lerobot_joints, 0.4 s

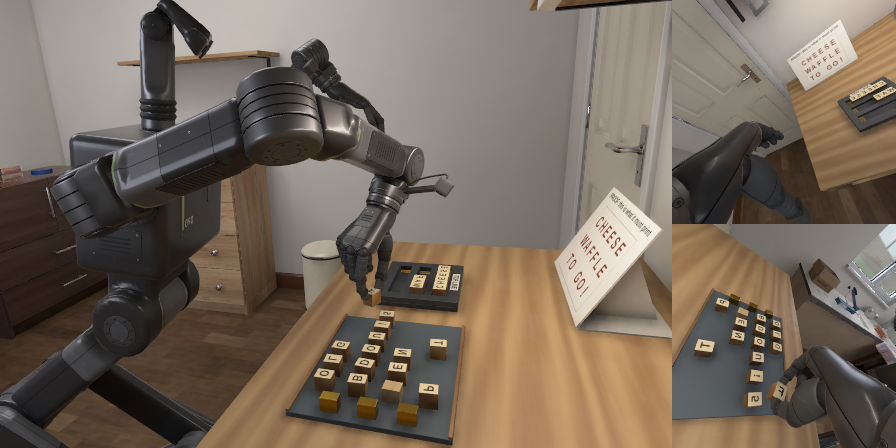R joints 120 13 -119 87 -61 105 9, 451 -124 76, 0 0 -100, -58 -82 0, 10, tips 15 28 124, 15 63 125, 7 44 64, -10 41 57, -21 40 52. L joints 124 77 -70 123 92 -99 47, 390 320 282, 0 0 -100, -100 0 0, 96, tips 15 12 123, 21 -106 124, 4 -106 125, -13 -107 122, -28 -104 102. Torso joints 191. Base. Camera 508 -850 406, -14 95 -28, 99 14 -5
{"right_j1.pos": 120.2, "right_j2.pos": 13.4, "right_j3.pos": -118.7, "right_j4.pos": 87.4, "right_j5.pos": -60.5, "right_j6.pos": 105.3, "right_j7.pos": 9.2, "right_grip.pos": 11, "right_thumb_x.pos": 15.4, "right_thumb_y.pos": 28.5, "right_thumb_z.pos": 124.3, "right_index_x.pos": 15.2, "right_index_y.pos": 63.3, "right_index_z.pos": 125.5, "right_middle_x.pos": 6.9, "right_middle_y.pos": 44.1, "right_middle_z.pos": 64.1, "right_ring_x.pos": -9.5, "right_ring_y.pos": 41.0, "right_ring_z.pos": 57.3, "right_little_x.pos": -21.4, "right_little_y.pos": 40.2, "right_little_z.pos": 52.2, "left_j1.pos": 124.1, "left_j2.pos": 76.5, "left_j3.pos": -70.3, "left_j4.pos": 123.4, "left_j5.pos": 92.4, "left_j6.pos": -98.6, "left_j7.pos": 46.6, "left_grip.pos": 100, "left_thumb_x.pos": 15.1, "left_thumb_y.pos": 12.0, "left_thumb_z.pos": 123.1, "left_index_x.pos": 21.1, "left_index_y.pos": -105.7, "left_index_z.pos": 124.2, "left_middle_x.pos": 4.0, "left_middle_y.pos": -106.2, "left_middle_z.pos": 125.3, "left_ring_x.pos": -12.5, "left_ring_y.pos": -106.9, "left_ring_z.pos": 121.5, "left_little_x.pos": -28.1, "left_little_y.pos": -104.4, "left_little_z.pos": 102.2, "t1.pos": 190.9, "forward.pos": 0.0, "left.pos": 0.0, "turn_left.pos": 0.0}

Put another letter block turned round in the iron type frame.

{"right_j1.pos": 121.3, "right_j2.pos": 4.2, "right_j3.pos": -116.5, "right_j4.pos": 90.9, "right_j5.pos": -83.0, "right_j6.pos": 99.8, "right_j7.pos": -27.0, "right_grip.pos": 0, "right_thumb_x.pos": 15.3, "right_thumb_y.pos": 33.8, "right_thumb_z.pos": 123.2, "right_index_x.pos": 15.7, "right_index_y.pos": 59.3, "right_index_z.pos": 124.6, "right_middle_x.pos": 6.3, "right_middle_y.pos": 44.3, "right_middle_z.pos": 67.8, "right_ring_x.pos": -10.3, "right_ring_y.pos": 41.7, "right_ring_z.pos": 59.5, "right_little_x.pos": -21.4, "right_little_y.pos": 40.4, "right_little_z.pos": 54.2, "left_j1.pos": 123.9, "left_j2.pos": 76.5, "left_j3.pos": -70.4, "left_j4.pos": 123.5, "left_j5.pos": 92.3, "left_j6.pos": -98.3, "left_j7.pos": 46.7, "left_grip.pos": 100, "left_thumb_x.pos": 15.1, "left_thumb_y.pos": 12.0, "left_thumb_z.pos": 123.1, "left_index_x.pos": 21.1, "left_index_y.pos": -105.7, "left_index_z.pos": 124.2, "left_middle_x.pos": 4.0, "left_middle_y.pos": -106.2, "left_middle_z.pos": 125.3, "left_ring_x.pos": -12.5, "left_ring_y.pos": -106.9, "left_ring_z.pos": 121.5, "left_little_x.pos": -28.1, "left_little_y.pos": -104.4, "left_little_z.pos": 102.2, "t1.pos": 192.1, "forward.pos": 0.1, "left.pos": 0.0, "turn_left.pos": 0.0}
